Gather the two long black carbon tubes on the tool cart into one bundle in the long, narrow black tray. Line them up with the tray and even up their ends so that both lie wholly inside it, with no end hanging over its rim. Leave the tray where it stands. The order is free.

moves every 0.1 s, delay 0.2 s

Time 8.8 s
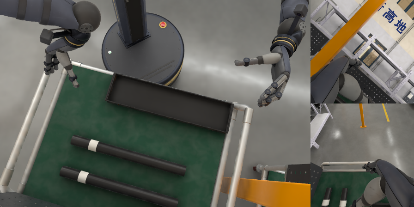C576 R430687317493575434418534547096t515488623i521606624m504606625r487607622l472604602e391603340 L559663306407498464464528589096t515512623i521394624m504394625r487393622l472396602e608671423

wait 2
R500503501501502498500
R501507502502505494500e494503503
R503512504503509490500e492505504
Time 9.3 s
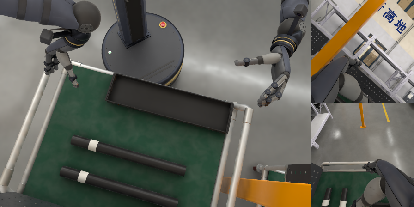C576 R430687317493575434418534547096t515488623i521606624m504606625r487607622l472604602e391603340 L559663306407498464464528589096t515512623i521394624m504394625r487393622l472396602e608671423

R505516506504512486500e488508505
R508519506504515482500e484511507
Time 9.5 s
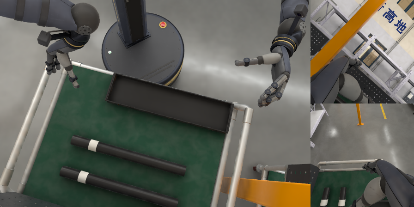C576 R431689318494576436423537551096t515488623i521606624m504606625r487607622l472604602e390604340 L559663306407498464464528589096t515512623i521394624m504394625r487393622l472396602e608671423

R512522506505519478500e482514509
R518523506507523474500e481518510
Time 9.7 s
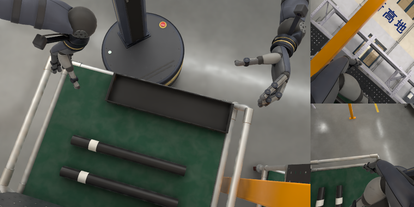C576 R432693319497579438433544560096t515488623i521606624m504606625r487607622l472604602e388606341 L559663306407498464464528589096t515512623i521394624m504394625r487393622l472396602e608671422

R524523505507526471500e479522511
R529521502507529469500e480525511
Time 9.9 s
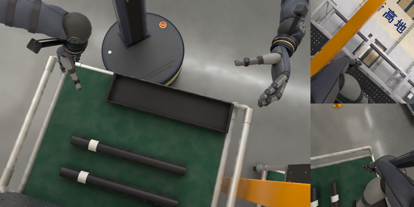C576 R435698321501581442451551571096t515488623i521606624m504606625r487607622l472604602e384608343 L559663306407498464464528589096t515512623i521394624m504394625r487393622l472396602e608671422

R534517498509532466500e479528513
R539512492509534464500e479533513
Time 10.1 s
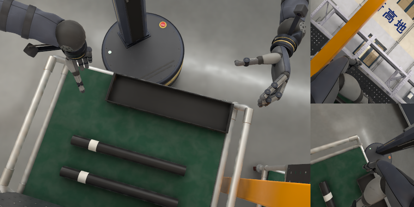C576 R441703322508583445479555581096t515488623i521606624m504606625r487607622l472604602e380613345 L559663306407498464464528589096t515512623i521394624m504394625r487393622l472396602e608671422

R542508486510536463500e482537511
R542504479511538462500e484539511
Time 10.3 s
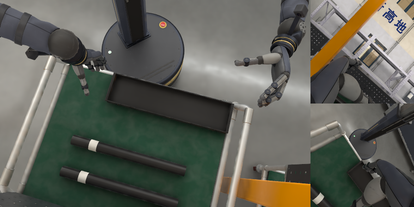C576 R449706321516584448513551585096t515488623i521606624m504606625r488607622l472604602e376618347 L559663306407498464464528589096t515512623i521394624m504394625r487393622l472396602e608671423

R539499471512540462500
R535496465513540463500
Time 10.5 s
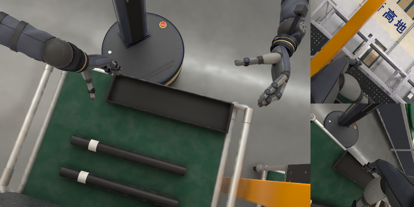C576 R458708318524583449548536580096t515488623i521606624m504606625r488607622l472604602e372626350 L559663306407498464464528589096t515512623i521394624m504394625r487393622l472396602e608671423

R529496460513540464500
R523497457514539465500e500543504
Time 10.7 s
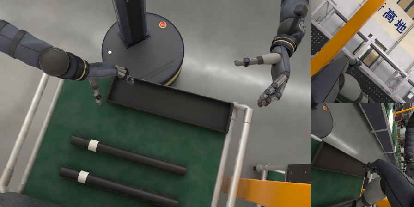C576 R466707311531580448577512563096t515488623i521606624m504606625r488607622l472604602e370634352 L559663306407498464464528589096t515512623i521394624m504394625r487393622l472396602e608671423

R516499456515538467500
R511503457515537470500
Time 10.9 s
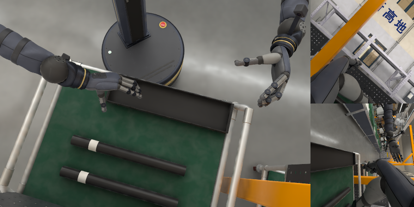C576 R472706302535577447591484538096t515488623i521606624m504606625r488607622l472604602e369643353 L559663306407498464464528589096t515512623i521394624m504394625r487393622l472396602e608671423

R506508460514535472500
R502511464513532475500
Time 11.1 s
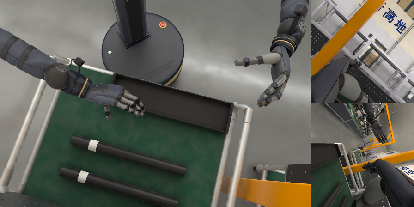C576 R475706293538574445591460509096t515488623i521606624m504606625r488607622l472604602e370652353 L559663306407498464464528589096t515512623i521394624m504394625r487393622l472396602e608671422

R499516470513529478500
R499517475512526481500e515529497
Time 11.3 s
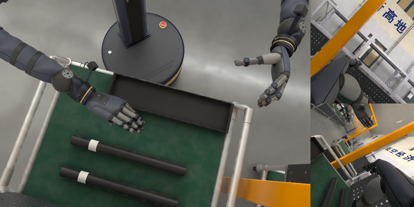C576 R476708284539573443580443482096t515488623i521606624m504606625r488607622l472604602e372659353 L559663306407498464464528589096t515512623i521394624m504394625r487393622l472396602e608671422

R498519480511523484500e515522495
R498517484509520487500e513519496
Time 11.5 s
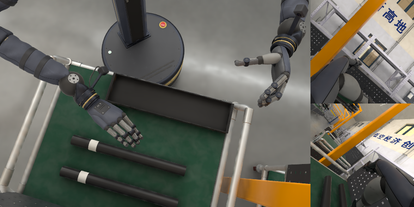C576 R476712278538572443565435461096t515488623i521606624m504606625r487607622l472604602e374667353 L559663306407498464464528589096t515512623i521394624m504394625r487393622l472396602e608671423

R499516489508516490500e512517497
R499513492506513493500e510512497
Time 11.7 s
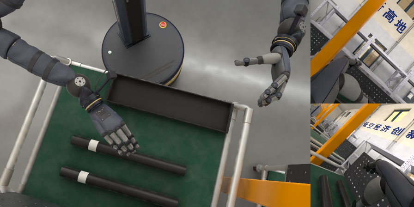C576 R475716274537573442550432446096t515488623i521606624m504606625r487607622l472604602e378672352 L559663306407498464464528589096t515512623i521394624m504394625r487393622l472396602e608671423

R499510495504509495500e508508497
R500506498503505497500
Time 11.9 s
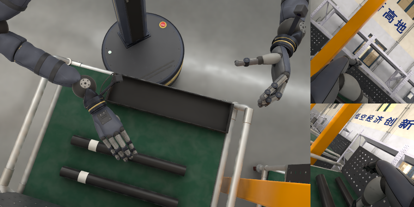C576 R475719272536573443539432437096t515488623i521606624m504606625r488607622l472604602e380676351 L559663306407498464464528589096t515512623i521394624m504394625r487393622l472396602e608671423

R500502499
R500500500500501500500
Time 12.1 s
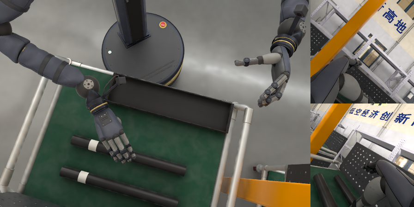C576 R475721271535574442532433433096t515488623i521606624m504606625r488607622l472604602e382677351 L559663306407498464464528589096t515512623i521394624m504394625r487393622l472396602e608671423

R500500500
hold
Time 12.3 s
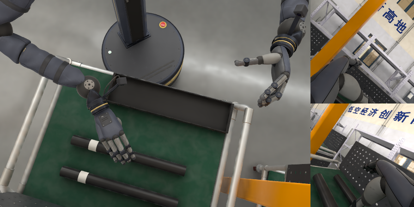C576 R475721270535574443531433433096t515488623i521606624m504606625r488607622l472604602e382678350 L559663306407498464464528589096t515512623i521394624m504394625r487393622l472396602e608671423

R500500500t500501501i500499501m500498500r500498500l500499501
R500504500501502499500t500510501i500490501m500490500r500490500l500493504
R500508500503506497500t500512501i500487501m500488500r500488500l500492504
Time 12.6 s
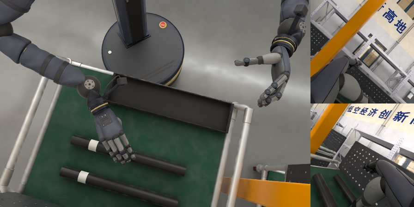C576 R475721270535574442531433433096t515488623i521606624m504606625r487607622l472604602e382678350 L559663306407498464464528589096t515512623i521394624m504394625r487393622l472396602e608671422

R501513500505510496500t500515501i500487500m500488500r500488500l501492504
R502517500506513495500t500513500i500488500m500488500r500488500l501492503
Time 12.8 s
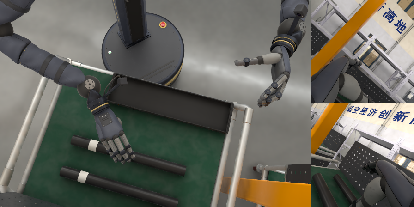C576 R475722270534574442530433432096t515491624i521602625m504603625r488603622l472602604e383679351 L559663306407498464464528589096t515512623i521394624m504394625r487393622l472396602e608671422

R502520500507515494500t500511500i500490500m500488500r500488500l500492503
R502521501508516494500t500505500i500495500m500495500r500495500l500491502
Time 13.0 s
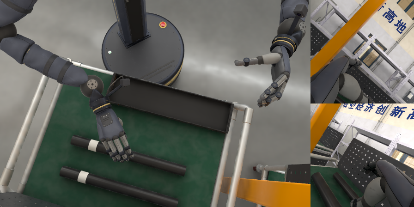C576 R475725270533575443523435428077t515501624i521592625m504594625r488594622l472596606e385681351 L559663306407498464464528589096t515512623i521394624m504394625r487393622l472396602e608671422

R501521500508516494500t500503500i500497500m500496500r500496500
R501521500507516494500t500506500i500497500m500499500l500496500
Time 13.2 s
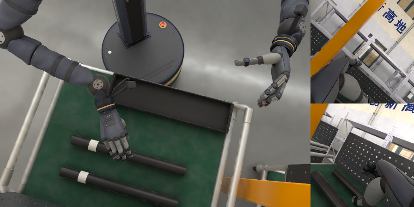C576 R475729270530577443512438423062t515509624i521585625m504586625r488586622l473591608e388686352 L559663306407498464464528589096t515512623i521394624m504394625r487393622l472396602e608671422

R501520500507514494500t500499500i500499500r500499500l500501500e519518502
R501517500506512495500t500499500m500499500r500499500l500500499e517514501
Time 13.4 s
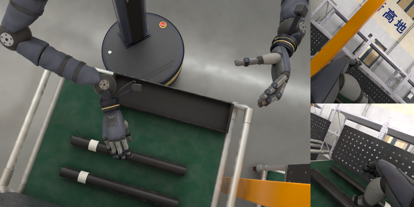C576 R475734270527579445500442418058t515510624i521583625m504584625r488584622l473585610e392691353 L559663306407498464464528589096t515512623i521394624m504394625r487393622l472396602e608671422

R501512500504510496500t500499500e514511501
R501508500503507497500m500499500l500499500
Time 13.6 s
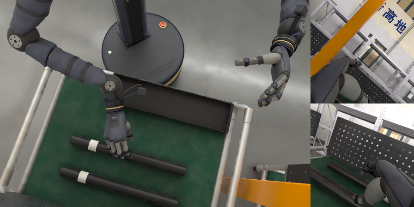C576 R476738271525580446488447416054t515513624i521581625m504583625r488583622l472585609e396695354 L559663306407498464464528589096t515512623i521394624m504394625r487393622l472396602e608671422

R500505500502504499500m500499500
hold
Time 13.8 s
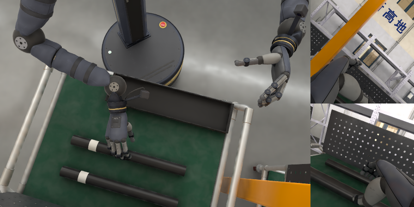C576 R476741270523581447480450415056t515511624i521582625m504583625r488582622l473584609e399698354 L559663306407498464464528589096t515512623i521394624m504394625r487393622l472396602e608671423

hold
R499506498502500499500
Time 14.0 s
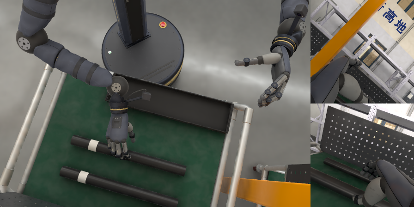C576 R476742270522582447477452415055t515512624i521582625m504582625r488582622l473585609e400699354 L559663306407498464464528589096t515512623i521394624m504394625r487393622l472396602e608671422

R498512495504500498500
R497519492504500498500
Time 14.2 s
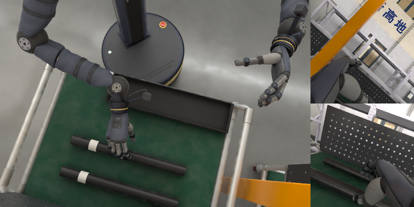C576 R476742270522582447477452415055t515512624i521582625m504582625r488582622l473584609e401699354 L559663306407498464464528589096t515512623i521394624m504394625r487393622l472396602e608671422

R497522491504500499500
R497523491504500499500
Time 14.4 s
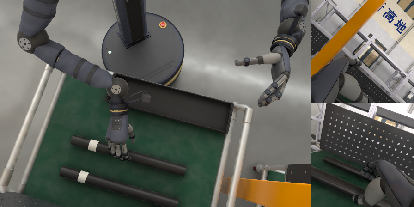C576 R475745269523583450476455414055t515512624i521582625m504582625r488582622l473584609e401699354 L559663306407498464464528589096t515512623i521394624m504394625r487393622l472396602e608671422

R497519492503500499500
R498514494502500499500
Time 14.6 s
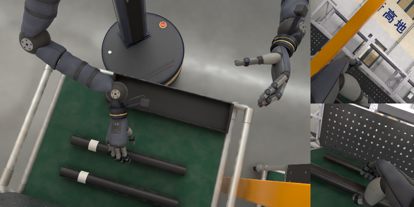C576 R475750268524584452475458413055t515512624i521582625m504582625r488582622l473584609e403700354 L559663306407498464464528589096t515512623i521394624m504394625r487393622l472396602e608671422

R499509496
R499504498
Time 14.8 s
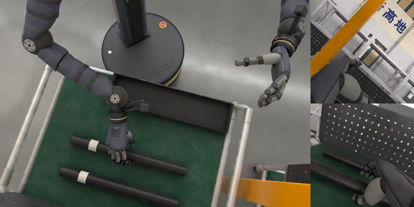C576 R474754266525585454475460412055t515512624i521582625m504582625r488582622l473584609e404701354 L559663306407498464464528589096t515512623i521394624m504394625r487393622l472396602e608671422

R500501500
hold
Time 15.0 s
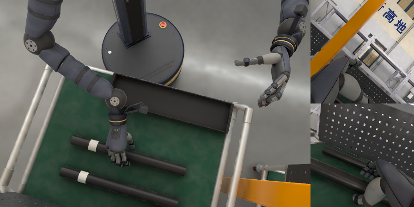C576 R474757265525586455475461411055t515512624i521582625m504582625r488582622l473584609e405701354 L559663306407498464464528589096t515512623i521394624m504394625r487393622l472396602e608671422

hold
Rt500505500i500495500m500495500r500495500l500496500
hold
Ri500495500m500495500r500495500l500496500
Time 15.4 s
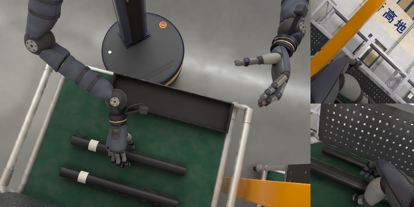C576 R474757265525586455475461411055t515512624i521582625m504582625r488582622l473584609e405701354 L559663306407498464464528589096t515512623i521394624m504394625r487393622l472396602e608671422

Rt500504500i500495500m500495500r500495500l500496500
Rt500504500i500495500m500495500r500495500l500496500
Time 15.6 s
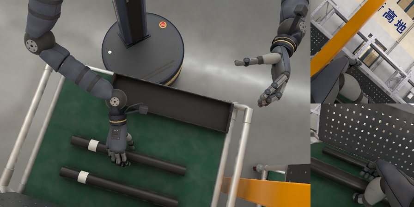C576 R474757265525586455475461411048t515515624i521578625m504578625r488579622l473581609e405701354 L559663306407498464464528589096t515512623i521394624m504394625r487393622l472396602e608671423

Rt500504500i500495500m500495500r500495500l500496500
Rt500504500i500495500m500495500r500495500l500495500
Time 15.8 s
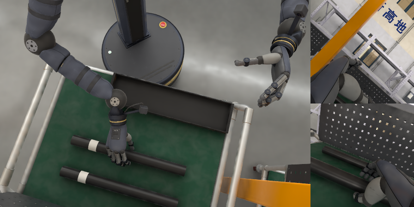C576 R474757265525586455475461411043t515517624i521576625m504576625r488576622l473579609e405701354 L559663306407498464464528589096t515512623i521394624m504394625r487393622l472396602e608671423

Rt500501500i500495500m500499500r500495500l500495500
Rt500503500i500499500m500499500r500499500l500493500
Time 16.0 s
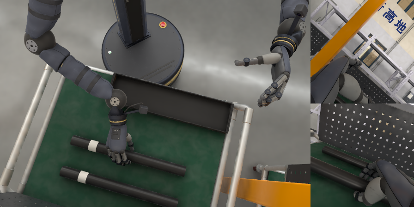C576 R474757265525586455475461411038t515519625i521572625m504573626r488573622l472576609e405701354 L559663306407498464464528589096t515512623i521394624m504394625r487393622l472396602e608671423

Rt500511498i500496499m500497499r500498499
Rt501518496i500493498m500495498r500497499
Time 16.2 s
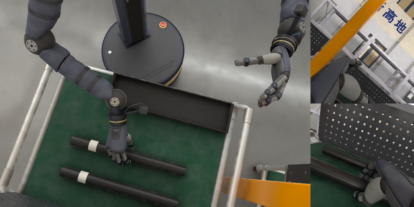C576 R474757265525586455475461412037t515519625i521570626m504571626r488571622l472573609e405701354 L559663306407498464464528589096t515512623i521394624m504394625r487393622l472396602e608671423

Rt501520495i500492498m500495498r500497499l500499500
R500498501t501520495i500490498m500494498
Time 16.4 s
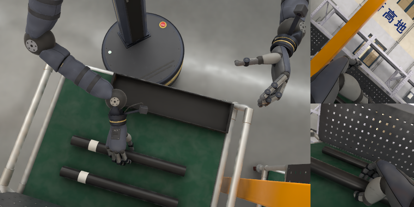C576 R474757265525586455475461411036t515520625i521570625m504571626r488571622l472570609e405701354 L559663306407498464464528589096t515512623i521394624m504394625r487393622l472396602e608671422

R501493502
R503485503e496494496
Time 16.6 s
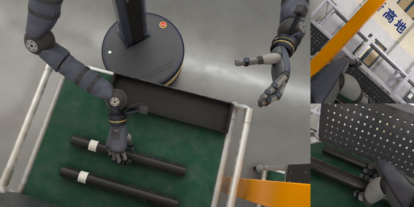C576 R474757265525586455475461411034t515521624i521570625m504571625r487571622l472570609e405701354 L559663306407498464464528589096t515512623i521394624m504394625r487393622l472396602e608671423

R505478506l501498500
R510474512499500501500
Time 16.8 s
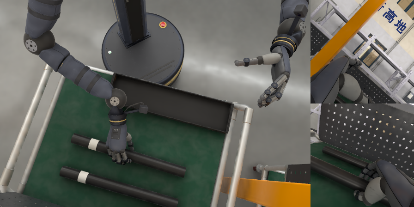C576 R474756265525586455475461411034t516521624i521570625m504571625r487570622l472570609e405701354 L559663306407498464464528589096t515512623i521394624m504394625r487393622l472396602e608671423

R517474521
R524479528499499501500
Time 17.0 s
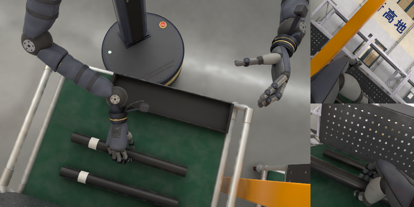C576 R475752266525586455475461411034t516521624i521570625m504571625r487570622l472570609e403699353 L559663306407498464464528589096t515512623i521394624m504394625r487393622l472396602e608671423

R528489533498499501500e509510506
R531496536498499500500e514513508
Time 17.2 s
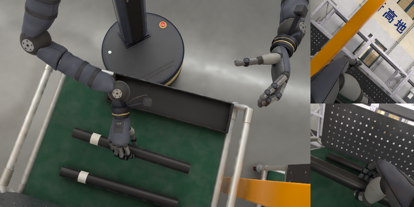C576 R478746270524586454475460412034t516521624i521570625m504571625r487570621l473569610e403700353 L559663306407498464464528589096t515512623i521394624m504394625r487393622l472396602e608671422

R531498537498499500500e517515510
R531499537e519516512
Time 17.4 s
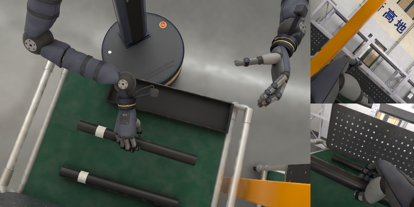C576 R484743277524585454476459412034t516521624i521570625m504571625r487570621l473569610e405702354 L559663306407498464464528589096t515512623i521394624m504394625r487393622l472396602e608671422

R530501537499499501500e521516513
R530501537e522515513
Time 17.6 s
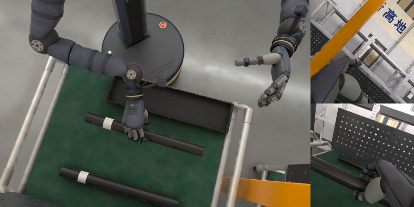C576 R491743285525584452477457413034t516521624i521570625m504571625r487570621l473569610e409705357 L559663306407498464464528589096t515512623i521394624m504394625r487393622l472396602e608671422

R530502536499499501500e523514513
R528502533e523513513
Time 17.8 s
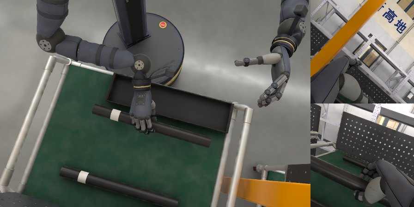C576 R497743293524584452477457413034t516521624i521570625m504571625r487570621l473569610e413708359 L559663306407498464464528589096t515512623i521394624m504394625r487393622l472396602e608671422

R523503528499499500500e520510512
R517503521e515507509
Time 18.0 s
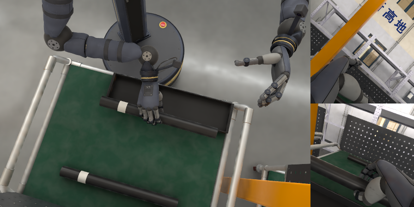C576 R504744301524584451478456413034t516521624i521570625m504571625r487570621l473569610e418711362 L559663306407498464464528589096t515512623i521394624m504394625r487393622l472396602e608671422

R512502515t499520496l500499500e511505506
R508501509
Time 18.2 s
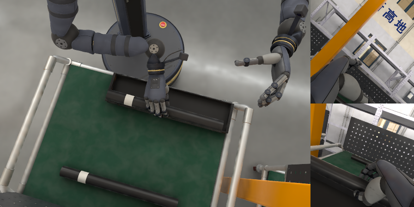C576 R509744307524584451479455413034t516521624i521570625m504571625r487570621l473569610e422714365 L559663306407498464464528589096t515512623i521394624m504394625r487393622l472396602e608671422

R503500504
hold
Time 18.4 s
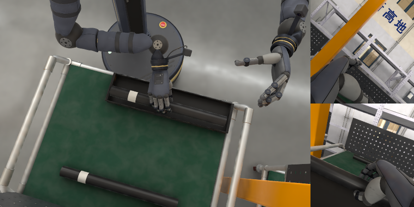C576 R512745310524584451479455413034t516521624i521570625m504570625r487570621l473569610e425715366 L559663306407498464464528589096t515512623i521394624m504394625r487393622l472396602e608671422

hold
hold
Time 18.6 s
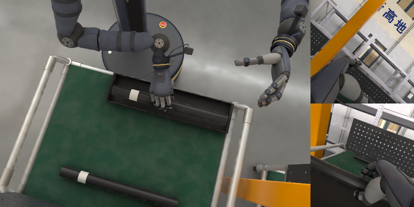C576 R513745311524584451479455413034t516521625i521569625m504570625r487570621l472569610e426715367 L559663306407498464464528589096t515512623i521394624m504394625r487393622l472396602e608671422

R499504500501500500500
R499509500503500499500
R499514500505500498500
